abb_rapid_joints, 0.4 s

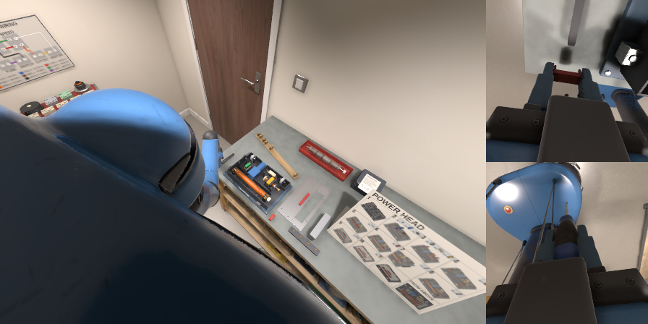R joints 4 -42 108 0 -66 1, 139 -219 797, 0 0 -100, -9 -100 0, 30. L joints 49 17 71 0 -88 -49, 384 559 869, 0 0 -100, -2 -100 0, 37. Torso joints 814. Base. Head 44 56. Camera 81 49 1728, 40 39 -83, 70 -72 0
T_ROB_R: MoveAbsJ [3.9,-42.1,108.1,0.1,-65.8,1.0], vmax, fine, tool0;
T_ROB_R: g_MoveTo 29.8;
T_ROB_L: MoveAbsJ [48.5,17.2,70.6,0.2,-87.6,-49.5], vmax, fine, tool0;
T_ROB_L: g_MoveTo 36.6;
Set_torso [813.5];
Set_base [0.0,0.0,0.0];
Set_head [44.1,55.9];

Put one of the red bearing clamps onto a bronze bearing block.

T_ROB_R: MoveAbsJ [3.9,-42.2,108.1,0.1,-65.8,1.0], vmax, fine, tool0;
T_ROB_R: g_MoveTo 0.1;
T_ROB_L: MoveAbsJ [47.6,16.3,81.1,0.2,-97.2,-54.3], vmax, fine, tool0;
T_ROB_L: g_MoveTo 26.1;
